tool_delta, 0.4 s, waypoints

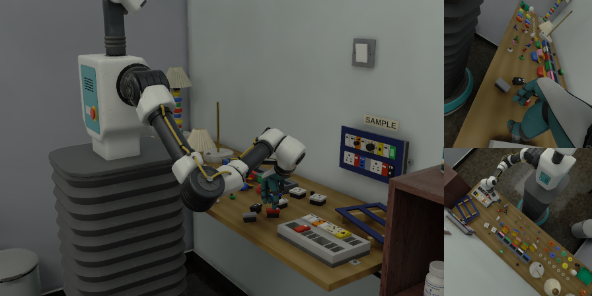R 150 589 1455, 0 100 0, -32 0 95, 37, tips 15 21 124, 23 73 125, 6 73 125, -10 40 66, -21 39 60. Base. Camera 682, 0 27 96, 100 1 0

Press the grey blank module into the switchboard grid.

R535570512500500514499t500500500i500501500m500500500r500500499l500500500 B500500500
